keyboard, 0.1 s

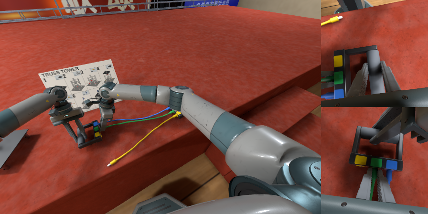R -339 593 396, -37 91 -19, -46 0 89, 14. L -438 601 331, 21 90 -39, -89 1 -45, 33. Base. Camera 641, 0 72 69, 100 0 0

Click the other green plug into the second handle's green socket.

R> d7 f1 w4 i1 e1 x14 L> a3 s1 x32
